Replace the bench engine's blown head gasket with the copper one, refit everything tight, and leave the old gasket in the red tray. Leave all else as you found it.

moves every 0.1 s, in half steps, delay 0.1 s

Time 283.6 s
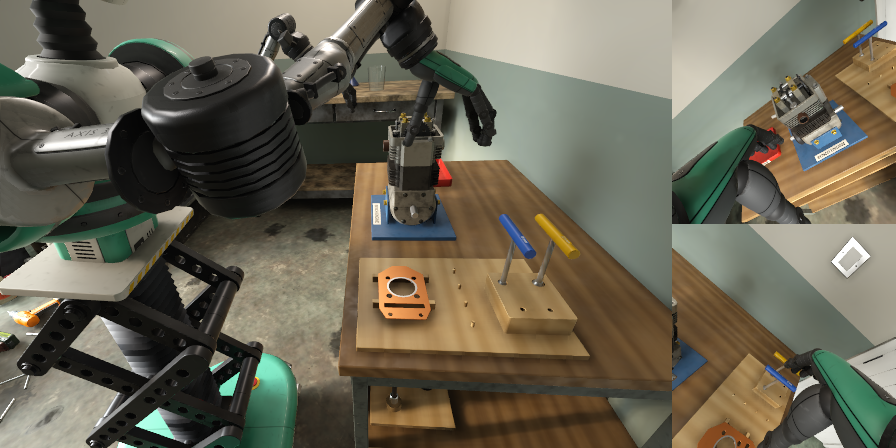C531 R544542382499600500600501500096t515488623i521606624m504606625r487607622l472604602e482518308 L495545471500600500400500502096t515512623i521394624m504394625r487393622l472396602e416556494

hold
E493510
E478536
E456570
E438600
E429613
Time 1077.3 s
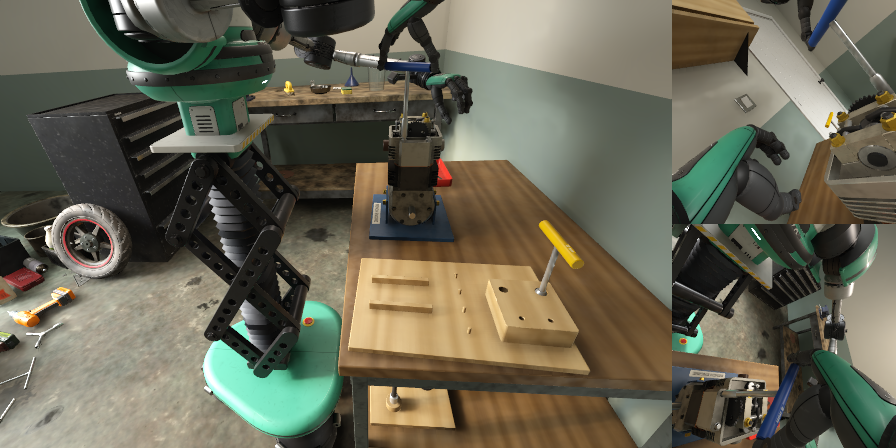C531 R539518438525592531424499565096t521488621i523617619m504617625r485630611l466616593e499489345 L577551465525580446470560574042t515482624i521425625m504424625r491459557l479459552e487514549

R498500498
R500502498
R500504500
R500504500
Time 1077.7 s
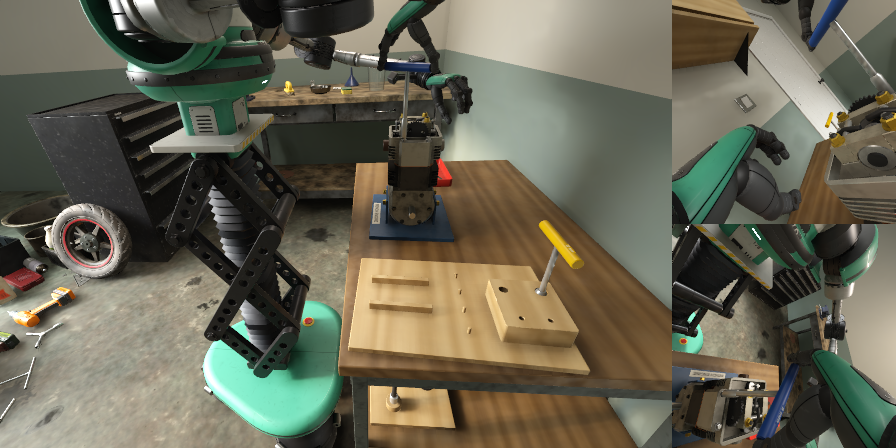C531 R539519438525592531424499565096t521488621i523617619m504617625r485630611l466616593e499490344 L577551465525580446470560574042t515482624i521425625m504424625r491459557l479459552e487514549

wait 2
R500498500
R500494500
R500494500
R500494500
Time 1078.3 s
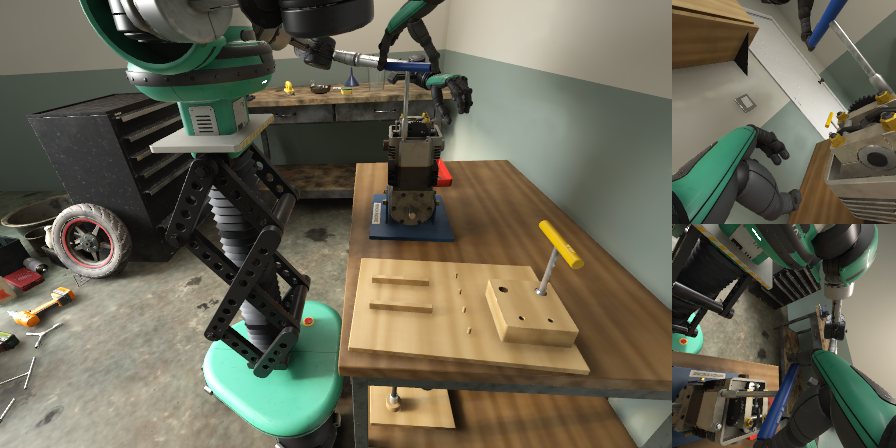C531 R539518438525592531424499565096t521488621i523617619m504617625r485630611l466616593e499490345 L577551465525580446470560574042t515482624i521425625m504424625r491459557l479459552e487514549

R500498500
hold
R500502500
R500504500
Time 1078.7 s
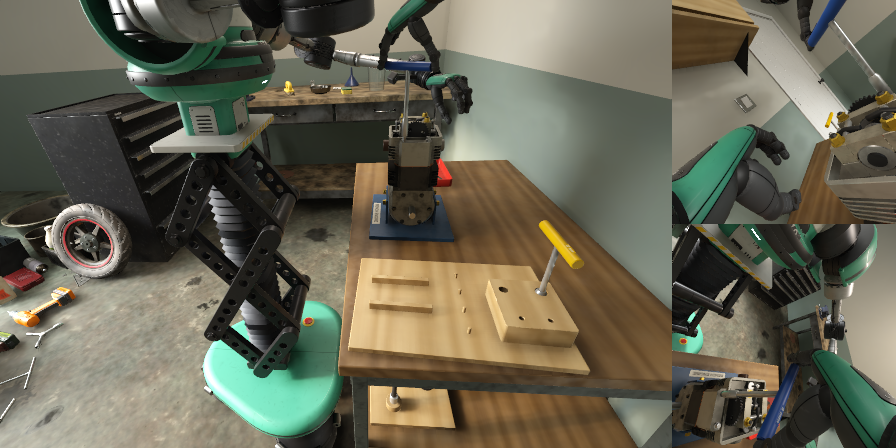C531 R540518438525592531424499565096t521488621i523617619m504617625r485630611l466616593e499489345 L577551465525580446470560574042t515482624i521425625m504424625r491459557l479459552e487514549

R500504500
R498504500
Rt511509502
Rt516510501
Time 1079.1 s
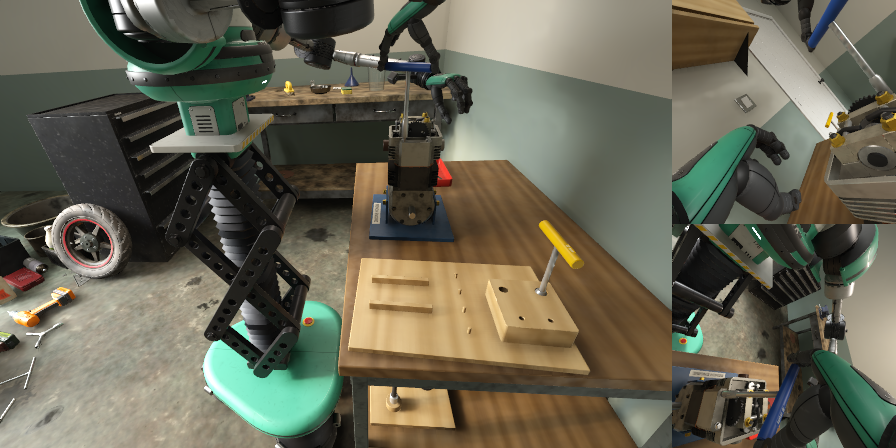C531 R539519438525592531424499565096t523490621i523617619m504613626r485630611l466616593e499490345 L577551465525580446470560574042t515482624i521425625m504424625r491459557l479459552e487514549

Rt511508501m501489503
R500502500t497509502m501488502
R500498500t484508503m501488502
R500498500
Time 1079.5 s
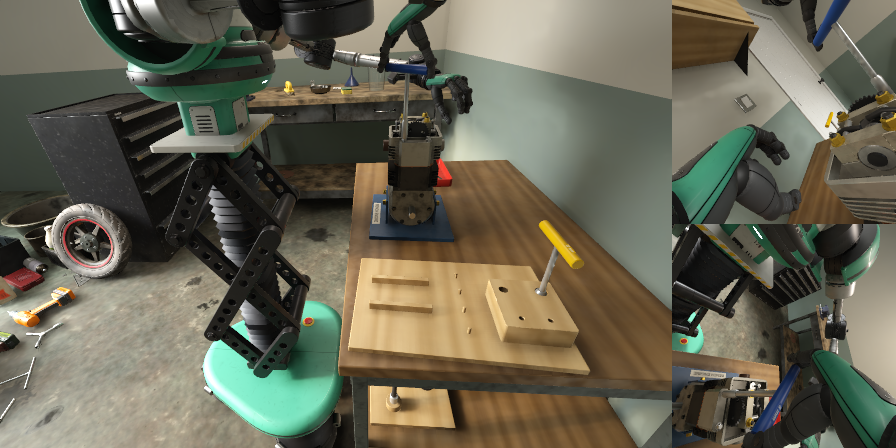C531 R540520438525592531424499565096t529490621i523617619m504611627r485630611l466616593e499490345 L577551465525580446470560574042t515482624i521425625m504424625r491459557l479459552e487514549

R500500500t494509502m500487502
R500502500500504500500
R498502498500514500500e491494485
R498502498500524500500t499511502m501487502
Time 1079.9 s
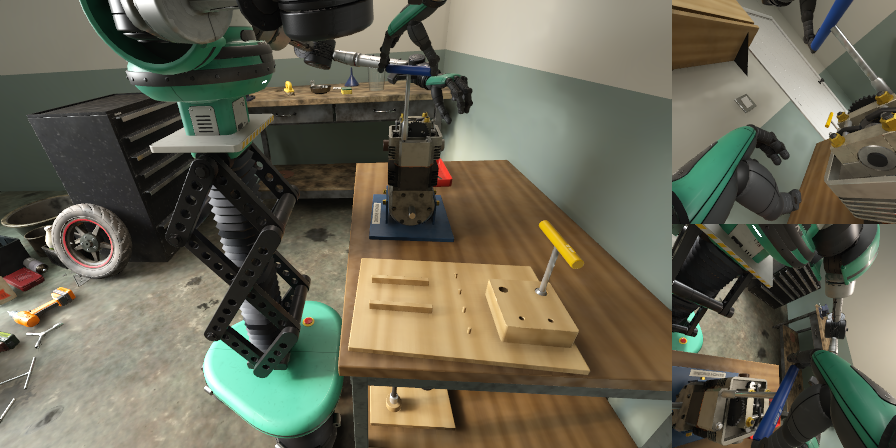C531 R540520438526592530427499568096t523488621i523617619m503611627r485630611l466616593e499490344 L577551465525580446470560574042t515482624i521425625m504424625r491459557l479459552e487514549

R498502498502530500500t498511502
R500502500502528500500
hold
hold
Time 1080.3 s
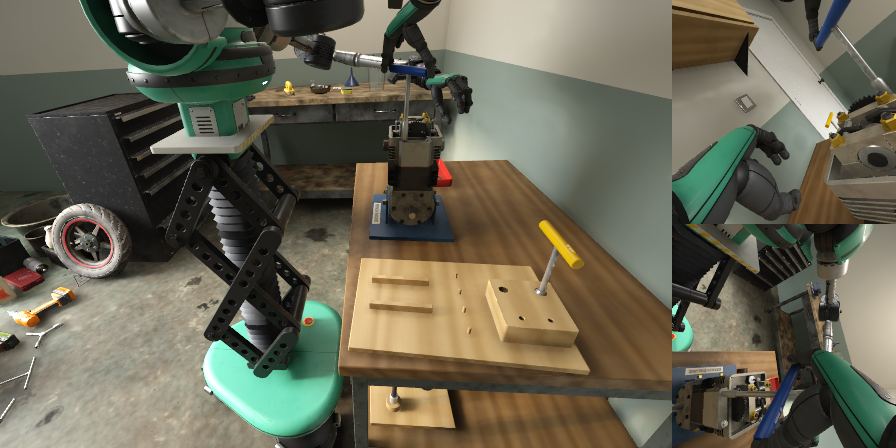C531 R540520438531591526439498579096t524489621i523617619m503611626r485630611l466616593e496489340 L577551465525580446470560574042t515482624i521425625m504424625r491459557l478459552e487514549

hold
hold
hold
R500500498
R500500498498502498500
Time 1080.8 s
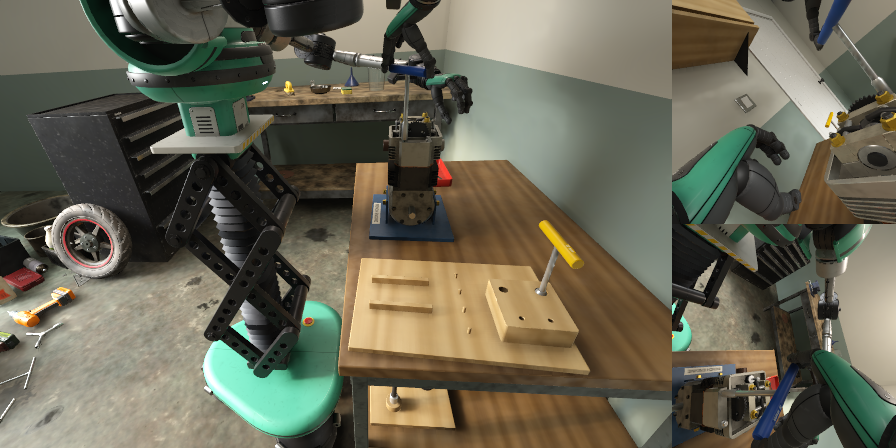C531 R540520438531591526439498579096t524489621i523617619m503612626r485630611l466616593e496489340 L577551465525580446470560574042t515482624i521425625m504424625r491459557l478459552e487514549

hold
hold
Rt498504501i500504497m501497501
Rt496495499i501509494m500517494
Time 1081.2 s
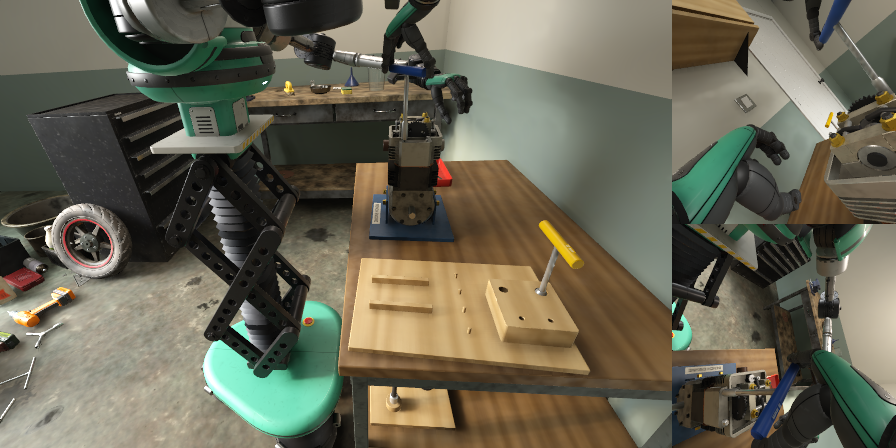C531 R540520438532591526440498580096t523489621i523618619m503613626r485630611l466616593e496489340 L577551465525580446470560574042t515482624i521425625m504424625r491459557l479459552e487514549

Rt490488497m501520491
Rt485487496i501508495m502520490
Rt491489496i501508495m501514492
Rt497493497m500504498
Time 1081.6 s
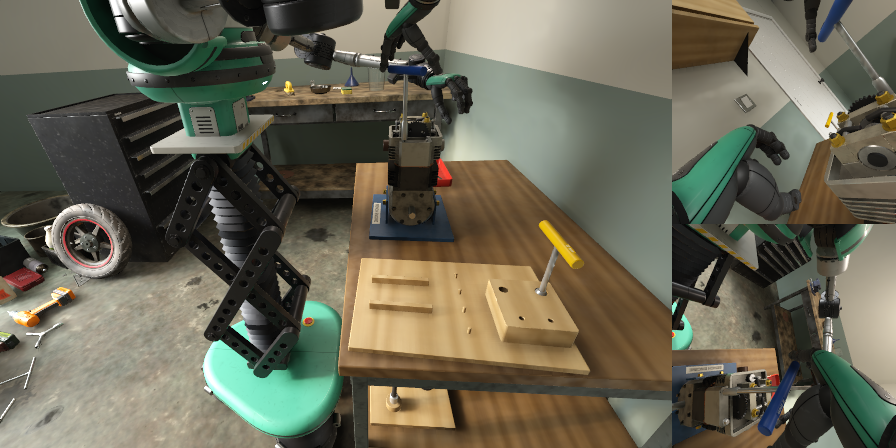C531 R540520437532591525440499580096t509476617i524626614m504637615r485630611l466616593e496489340 L577551465525580446470560574042t515482624i521425625m504424625r491459557l479459552e487514549

Rt500495497m500498501
Rt500497498
Rt500498499m500498501
hold
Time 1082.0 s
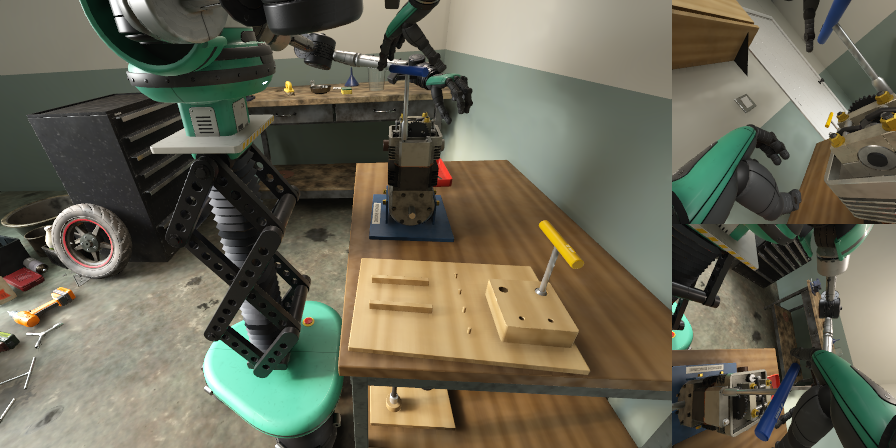C531 R540520438532591525440499580096t510471614i524628613m504635616r485630611l466616593e496489340 L577551465525580446470560574042t515482624i521425625m504424625r491459557l479459552e487514549

hold
hold
hold
hold
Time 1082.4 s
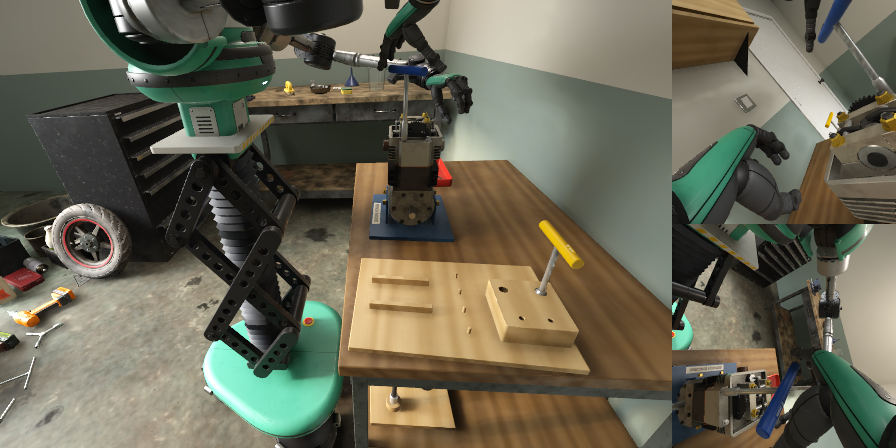C531 R540520438532591525440499580096t510471615i524628613m504635616r485630611l466616593e496489340 L577551465525580446470560574042t515482624i521425625m504424625r491459557l479459552e487514549

hold
R507492508507516508500
R517488515513532513500
R524492526518546519500e496498494
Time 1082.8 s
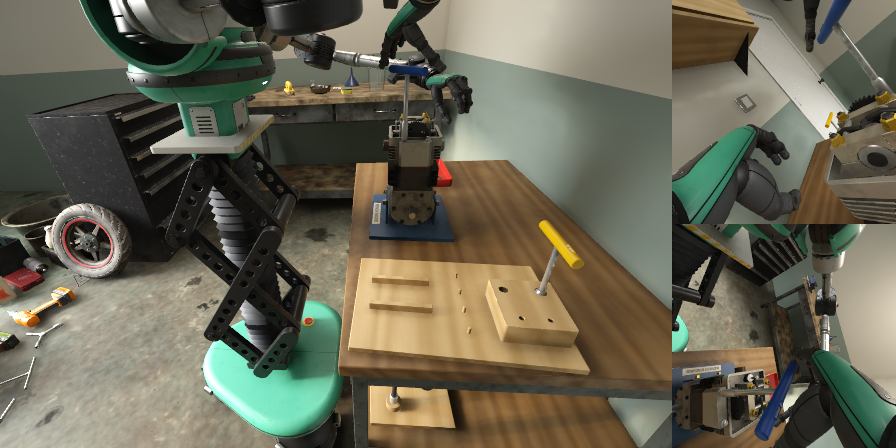C531 R541519439530592526448493585096t510471615i524628613m504635616r485630611l466616593e496489339 L577551465525580446470560574042t515482624i521425625m504424625r491459557l479459552e487514549

R525500538520550519500e502496504
R522496554520550521500e507492510
R517490563520548519500
R499488534517542515500
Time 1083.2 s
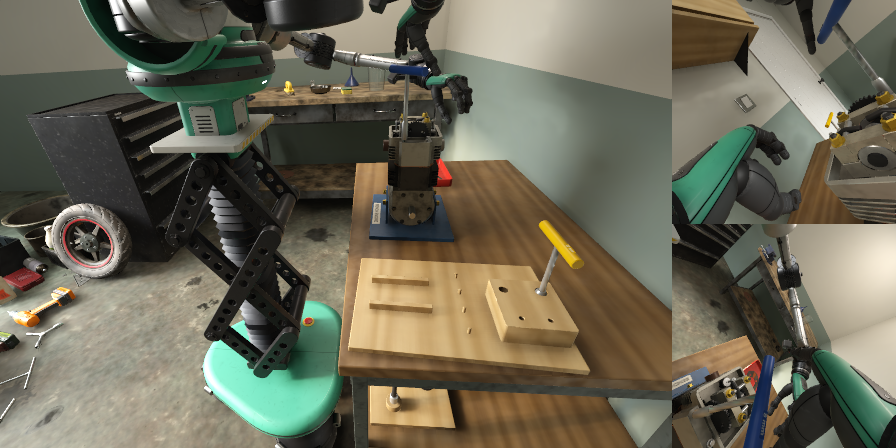C531 R546518449526593528482477596096t510471615i524628613m504635616r485630611l466616593e497488341 L577551465525580446470560574042t515482624i521425625m504424625r491459557l479459552e487514549

R474490498513532511500
R440494479
R417496486502506502500e465482459
R413500519t499499499e485474483
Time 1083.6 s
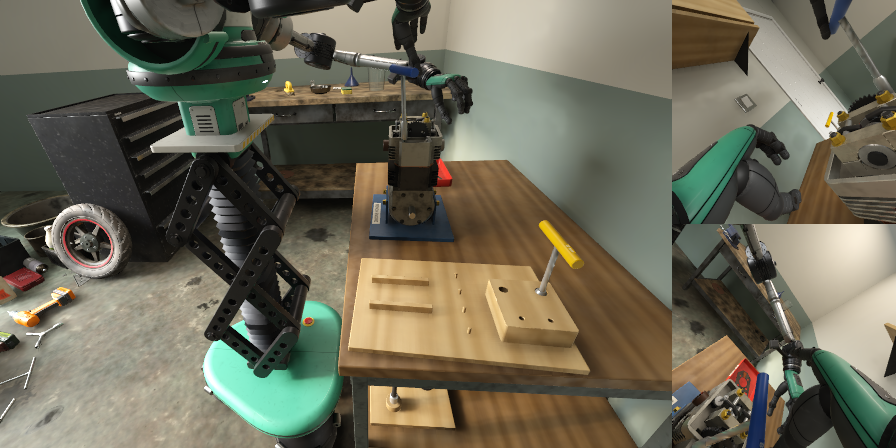C531 R536517447526592529497471596096t510471615i524628613m504635616r485630611l466616593e491485334 L577551465525580446470560574042t515482624i521425625m504424625r491459557l479459552e487514549

R428500552500500500500t498499499
R458500582t497499499
R491500591t496500499
R531500584t495500499
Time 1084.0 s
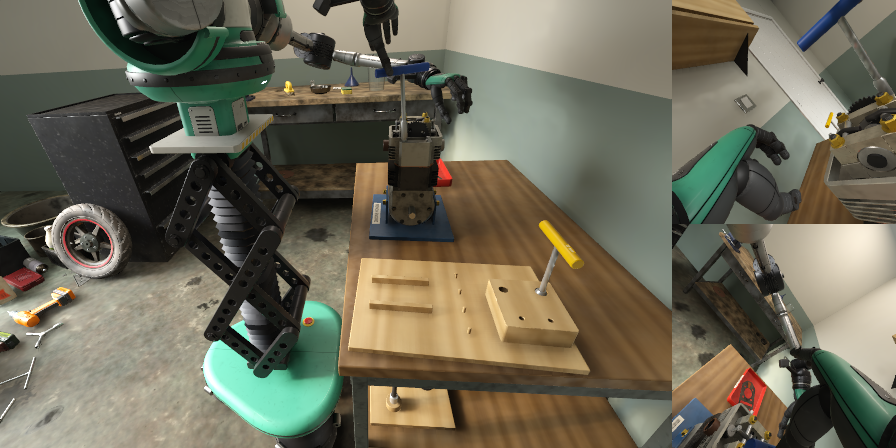C531 R526517458526592529497471596096t507471614i524628613m504635616r485630611l466616593e494481338 L577551465525580446470560574042t515482624i521425625m504424625r491459557l479459552e487514549

R555500566t495500499
R545500537t494502499
R519498513t497501500e507496513
Rt504500501
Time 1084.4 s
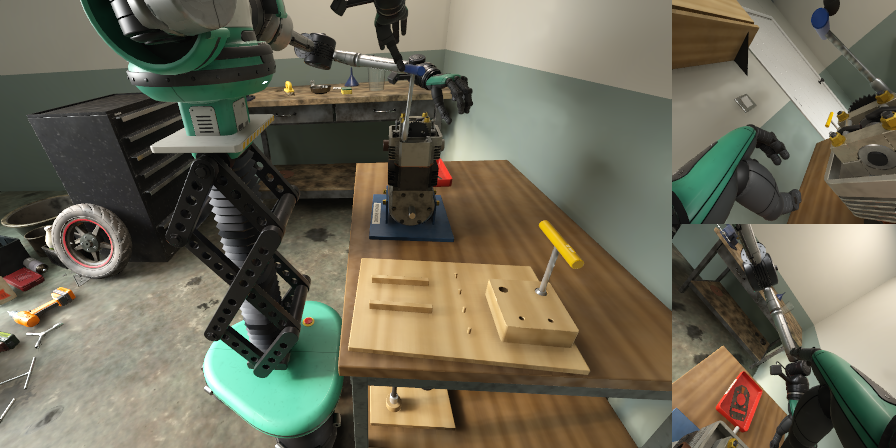C531 R534517470525593528497471596096t500472613i524628613m504635616r485630611l466616593e503481351 L577551465525580446470560574042t515482624i521425625m504424625r491459557l479459552e487514549

Rt506499501
Rt506499501
hold
hold
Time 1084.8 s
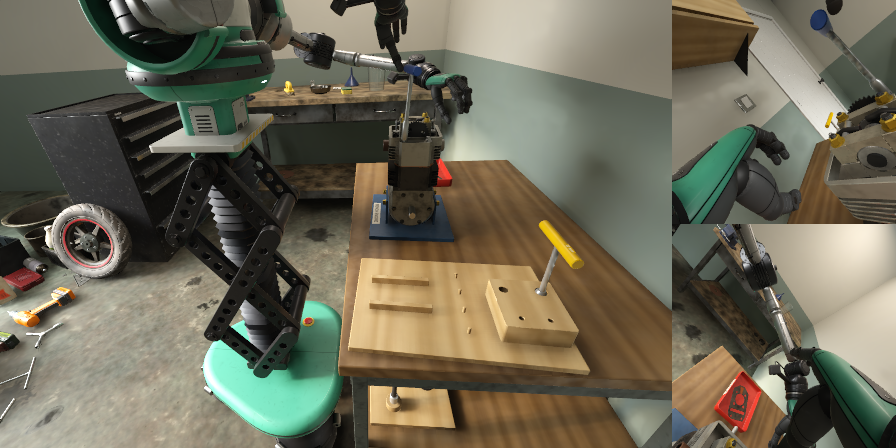C531 R534517470526592529497471596096t506472615i524628613m504635616r485630611l466616593e502480351 L577551465525580446470560574042t515482624i521425625m504424625r491459557l479459552e487514549

R502500500
R502500500
hold
hold
R533500491
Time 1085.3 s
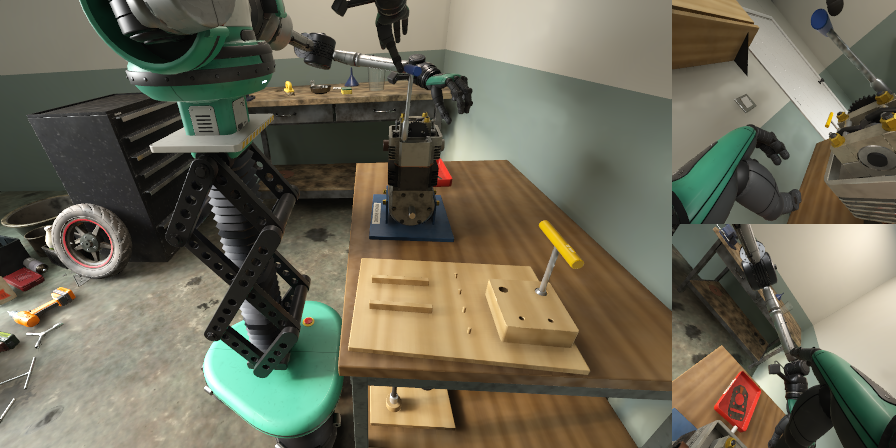C531 R534517470526592529497471596096t507473616i524628613m504635616r485630611l466616593e503480351 L577551465525580446470560574042t515482624i521425625m504424625r491459557l479459552e487514549

R564502477
R574502452t500497498
R555500430
R521498412t499497498
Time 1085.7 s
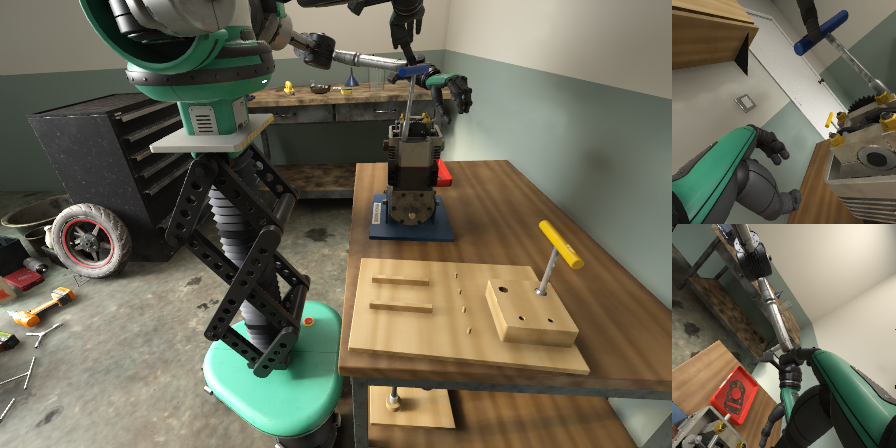C531 R546518464525592529497471596096t508472615i524628613m504635616r485630611l466616593e501486348 L577551465525580446470560574042t515482624i521425625m504424625r491459557l479459552e487514549

R483500411e454506429
R444500428t498499499
R422498454
R411500495t500499500
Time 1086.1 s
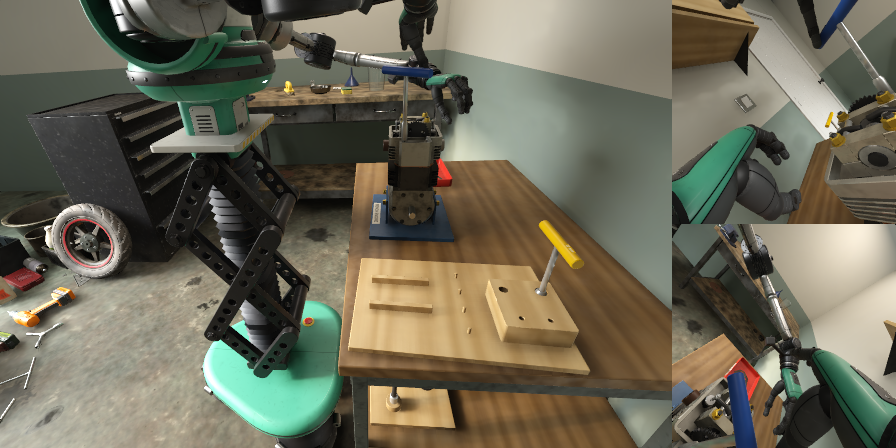C531 R541517448526592529497470595096t506471614i524628613m504635616r485630611l466616593e492486335 L577551465525580446470560574042t515482624i521425625m504424625r491459557l479459552e487514549

R416500531
R437500565t501498499e522472524
R465498585t500492495
R503500590
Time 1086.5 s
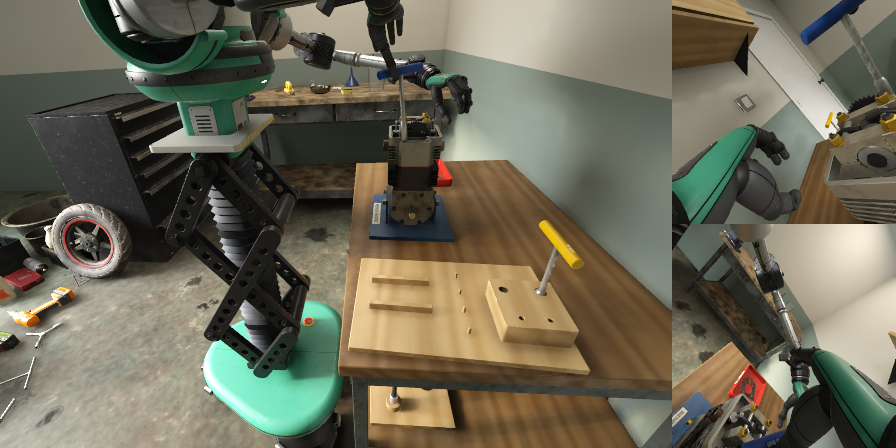C531 R526518454526592529497471596096t506474616i524628613m504635616r485630611l466616593e495482338 L577551465525580446470560574042t515482624i521425625m504424625r491459557l479459552e487513549

R538500581t500496497
R570500553
R586500521t499500500
R587500481t496502500
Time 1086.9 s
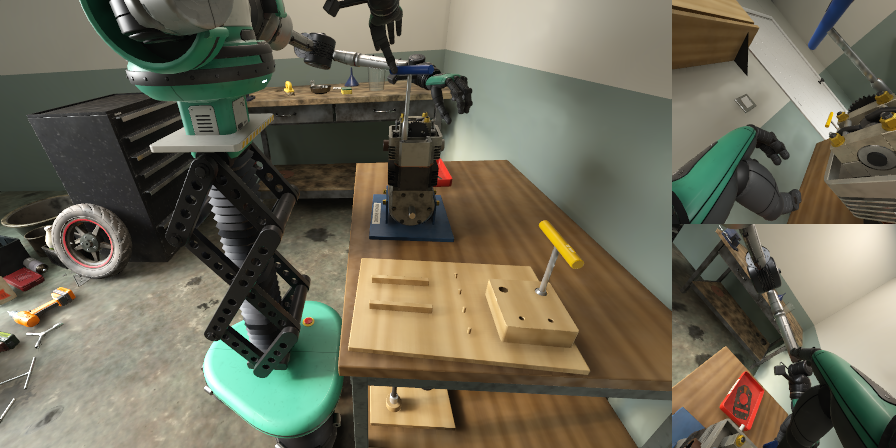C531 R535518469525593528497472596096t507468612i524628613m504635616r485630611l466616593e503483351 L577551465525580446470560574042t515482624i521425625m504424625r491459557l479459552e487514549

R574498448t493503500
R544500420t491504500e476516456
R511500409t499501501e463510437
R471500416t506499501e452506428
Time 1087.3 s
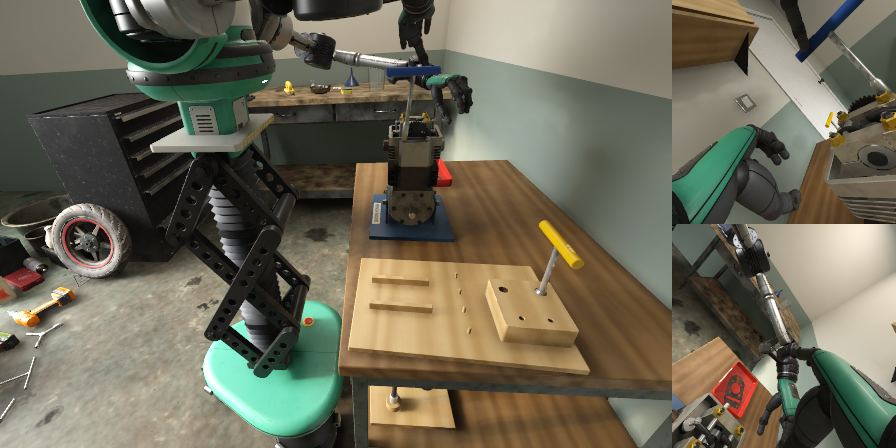C531 R547518460525592529497471596096t500472612i524628613m504635616r485630611l466616593e501487348 L577551465525580446470560574042t515482624i521425625m504424625r491459557l479459552e487514549

R441498432t504499501e449502432
R417498468t504499500e456494445
R410500501t503498500e474484472
R421500542t501496498
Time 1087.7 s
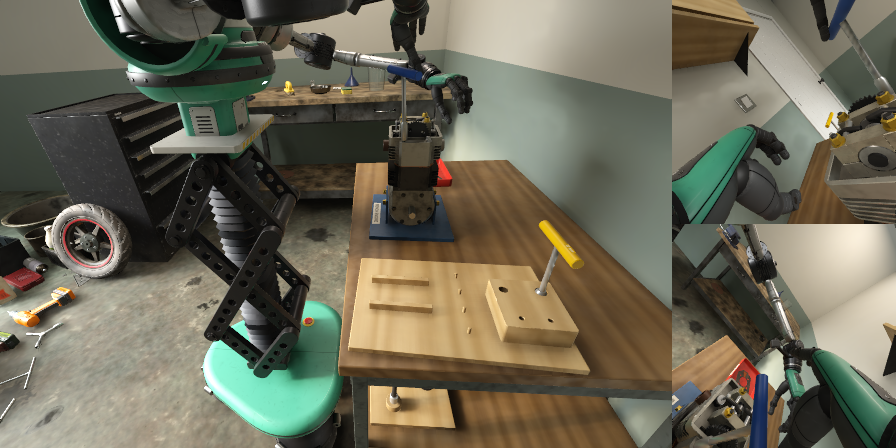C531 R538518447526592529497470595096t504473615i524628613m504635616r485630611l466616593e491487334 L577551465525580446470560574042t515482624i521425625m504424625r491459557l479459552e487514549

R443500569t497497497
R477500588t494495495
R511500589t494497496
R550498574t495499498e548496574
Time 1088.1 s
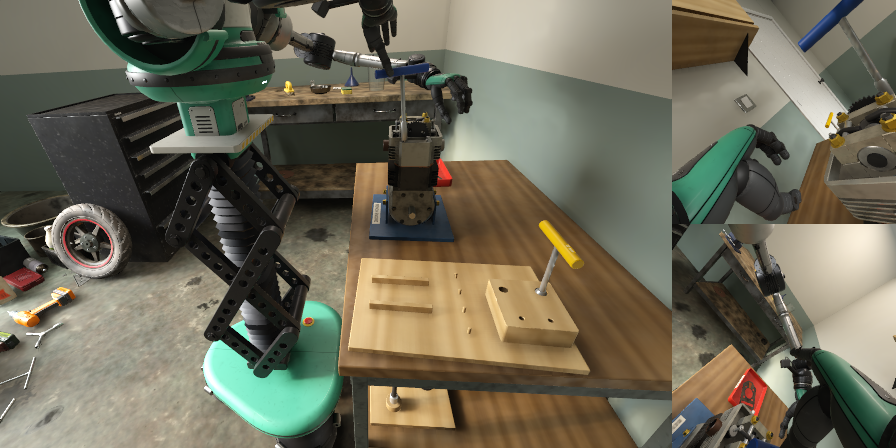C531 R526518460526592529497471596096t501471612i524628613m504635616r485630611l466616593e498483343 L577551465525580446470560574042t515482624i521425625m504424625r491459557l479459552e487514549

R574500548t499500499e535504559
R589500509t499501500e519516533
R584500473t499502501e504526506
R565498437t502502502e486524471
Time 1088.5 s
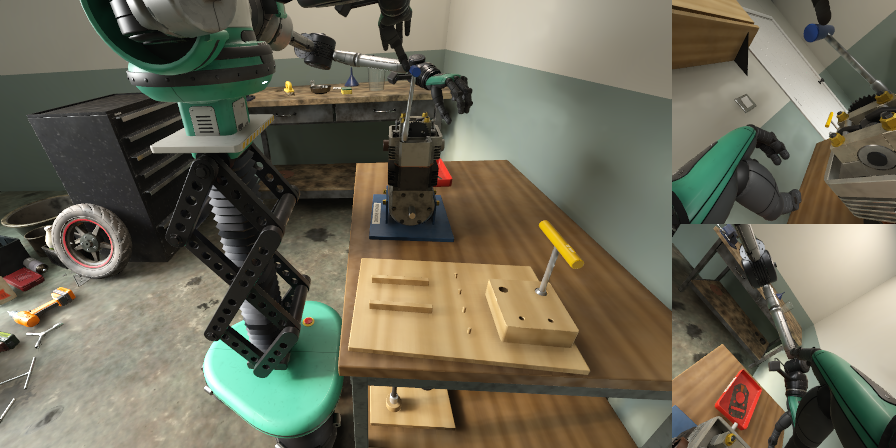C531 R541518468525593528497471596096t499470611i524628613m504635616r485630611l466616593e503486351 L577551465525580446470560574042t515482624i521425625m504424625r491459557l479459552e487514549

R538500417t503500502e472520450
R499500410t503500501e459512433
R462500419t500499500e450506428
R429500443t503498499e449498432
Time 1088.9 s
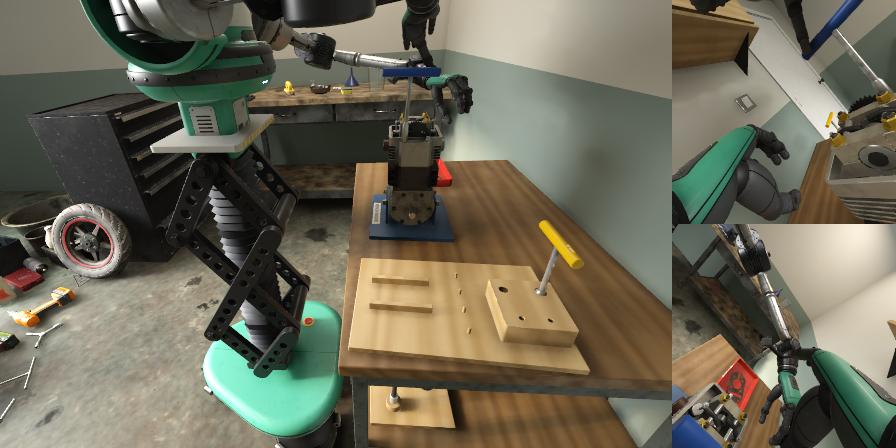C531 R547518454526592529497471596096t501473614i524628613m504635616r485630611l466616593e498488343 L577551465525580446470560574042t515482624i521425625m504424625r491459557l479459552e487514549

R414498475t505498500e458488451
R413500515t504497499
R424500550t499498499
R452502578t496499498
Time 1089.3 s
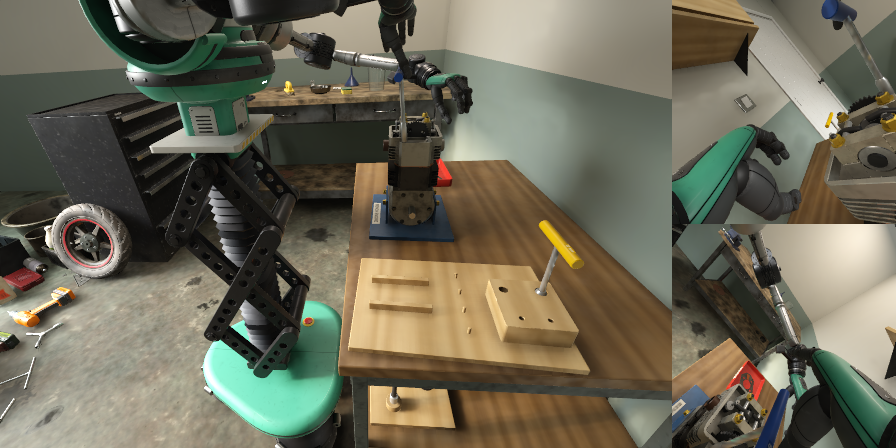C531 R532518448526592529497471596096t505471614i524628613m504635616r485630611l466616593e490487333 L577551465525580446470560574042t515482624i521425625m504424625r491459557l479459552e487513549

R485500589t496498498
R527498584t498497497
R557500568t496499498e544496569
R581500536t495500498
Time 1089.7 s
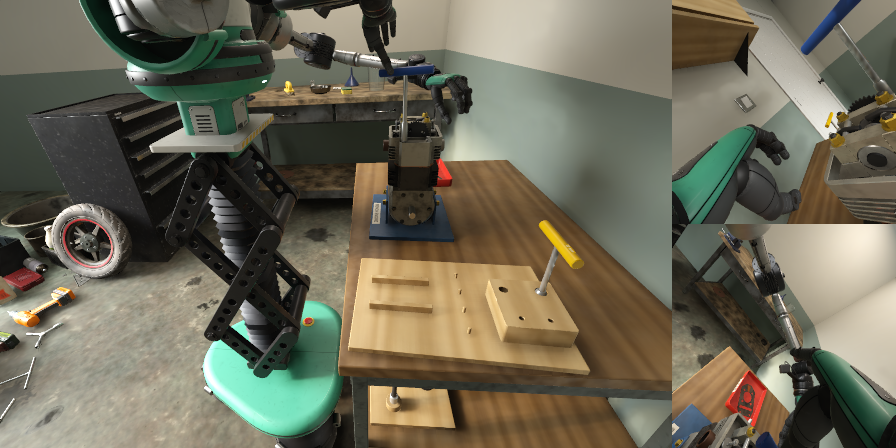C531 R529518465525592528497471596096t500470612i524628613m504635616r485630611l466616593e501484348 L577551465525580446470560574042t515482624i521425625m504424625r491459557l479459552e487514549

R588500501
R579498462t499503502
R561500431t502502503
R525500412t507500502
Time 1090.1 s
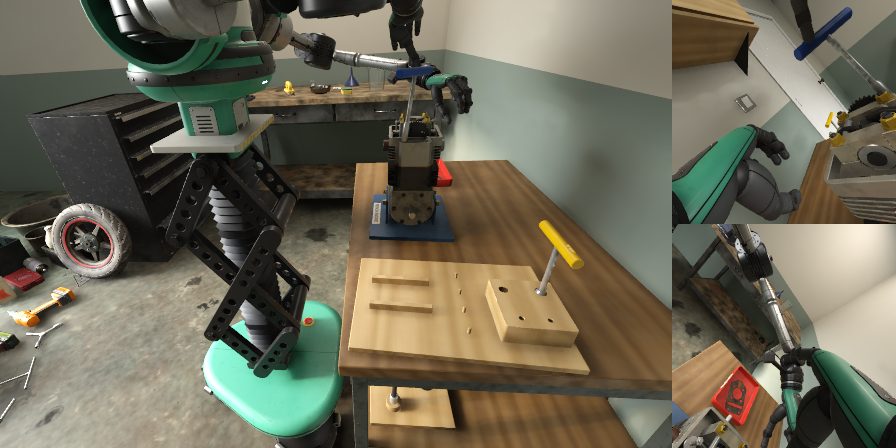C531 R543518466525592529497471596096t496472612i524628613m504635616r485630611l466616593e503487351 L577551465525580446470560574042t515482624i521425625m504424625r491459557l479459552e487514549

R489500411e456508431
R450498426t505494497
R428498447t503496499
R424498480t503498500
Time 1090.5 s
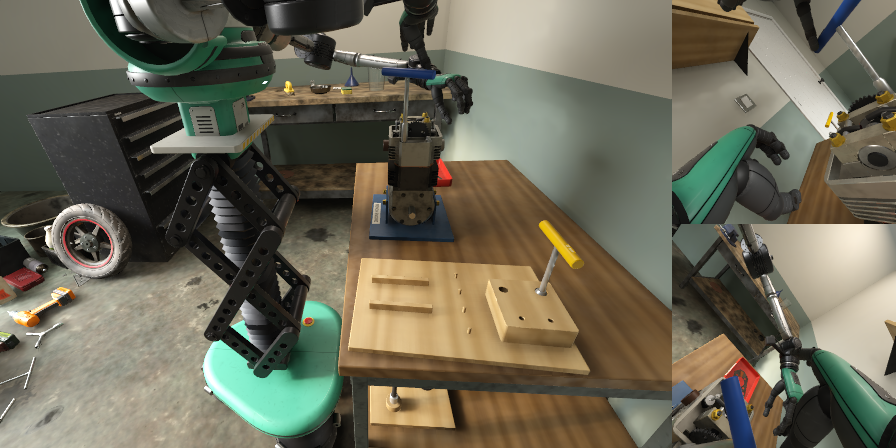C531 R544518449526592529497470595096t503472614i524628613m504635616r485630611l466616593e495489338 L577551465525580446470560574042t515482624i521425625m504424625r491459557l479459552e487514549

R436500503t500497498
R455500514t496494495
R471498514t495496496
R486486503t494499497e498484498
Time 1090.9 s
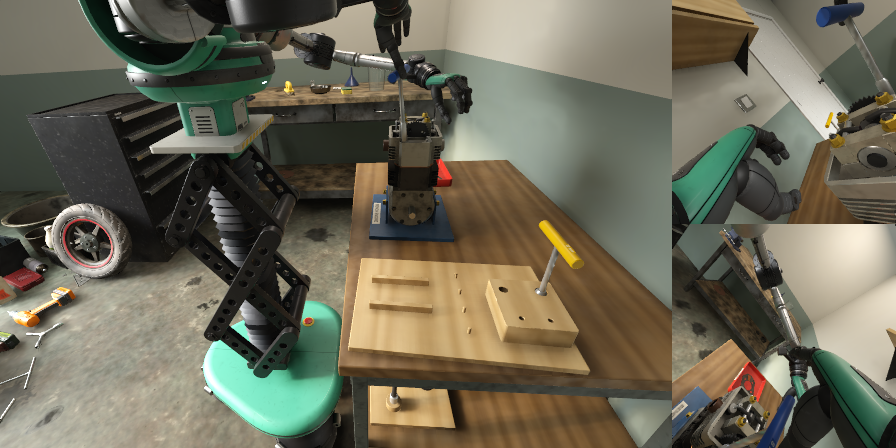C531 R531518447526592529497471596096t503471613i524628613m504635616r485630611l466616593e490488333 L577551465525580446470560574042t515482624i521425625m504424625r491459557l479459552e487514549

R497472492t496500498
R501460490t498500499
R504460494498498502500t505499502
R511474491489482507500t508500503
